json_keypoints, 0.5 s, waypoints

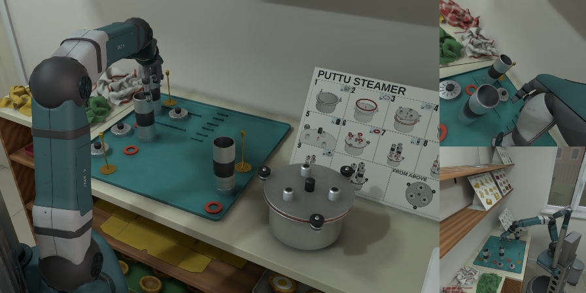R 393 459 190, 0 0 -100, 61 79 0, 46, tips 15 5 124, 16 88 126, 6 43 74. Base. Camera 60 -690 781, 35 75 -56, 90 -43 -2
{"arm": {"points": [393.2, 459.4, 309.8, 373.2, 432.8, 189.9, 413.1, 485.0, 189.7], "thumb": [15.4, 5.2, 124.3], "index": [15.7, 88.4, 125.7], "middle": [6.4, 43.4, 74.1]}, "base": [0.0, 0.0, 0.000]}

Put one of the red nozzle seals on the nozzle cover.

{"arm": {"points": [371.2, 509.3, 303.4, 352.8, 482.3, 183.4, 388.5, 537.0, 183.4], "thumb": [15.4, 5.3, 124.4], "index": [15.8, 88.6, 125.7], "middle": [6.2, 43.9, 74.6]}, "base": [0.3, 0.0, 0.000]}
